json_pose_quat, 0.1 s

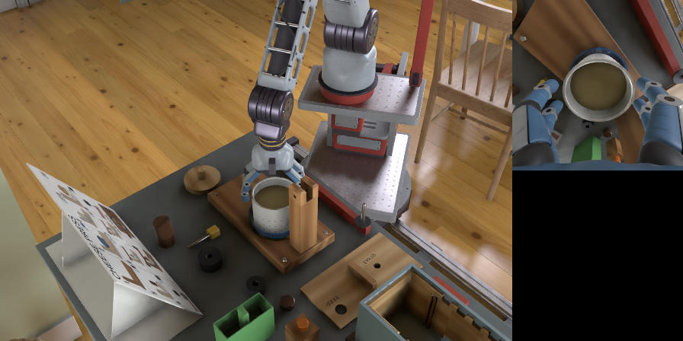R 799 -76 129, 1 0 -100, -26 97 0, 115, tips 18 -65 147, 18 65 147, -18 66 147, -18 -66 147. Base. Camera 1705 223 1087, -69 -26 -68, -30 95 -5
{"arm": {"position": [0.799, -0.076, 0.129], "rotation": [0.003, -0.129, 0.992, -0.002], "gripper": 0.115, "thumb": [0.018, -0.065, 0.147], "index": [0.018, 0.065, 0.147], "middle": [-0.018, 0.066, 0.147], "ring": [-0.018, -0.066, 0.147]}, "base": [0.000, 0.000, 0.000]}

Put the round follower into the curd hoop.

{"arm": {"position": [0.785, -0.103, 0.150], "rotation": [0.002, -0.129, 0.992, -0.002], "gripper": 0.097, "thumb": [0.018, -0.056, 0.147], "index": [0.018, 0.055, 0.147], "middle": [-0.018, 0.055, 0.147], "ring": [-0.018, -0.055, 0.147]}}
